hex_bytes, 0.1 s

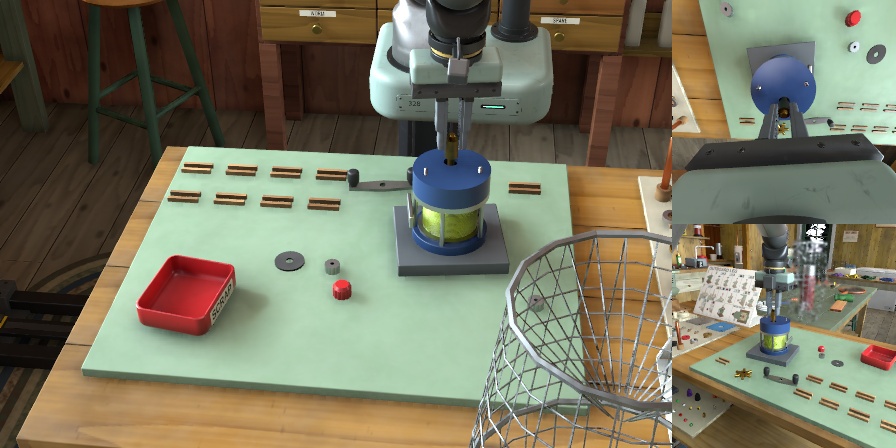R 130 679 1102, 0 100 0, -100 0 -1, 15. Base. Camera 855, -2 59 80, 100 3 0

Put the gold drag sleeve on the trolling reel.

800802841800800800E9C800800800
